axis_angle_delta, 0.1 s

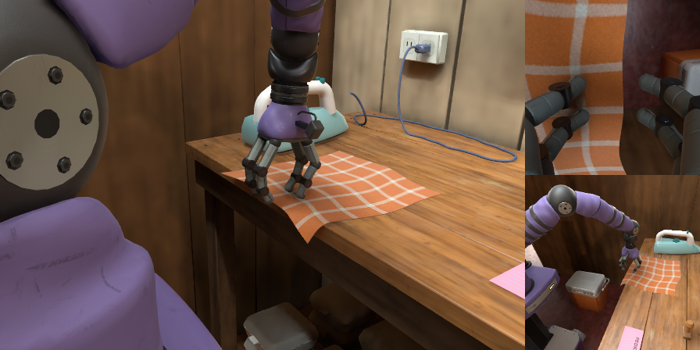R 490 381 821, -10 0 -100, -99 4 10, 47, tips 18 -31 146, 18 32 147, -18 32 147, -18 -32 147. Camera 59 -230 1137, 51 78 -36, 84 -54 0

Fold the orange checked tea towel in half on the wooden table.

position: -0.2 -0.4 0.9; rotation: -0.03 -1.00 0.01 5.4; gripper: 4.7; thumb: 0.0 0.0 0.0; index: 0.0 0.0 0.0; middle: 0.0 0.0 0.0; ring: 0.0 0.1 0.0
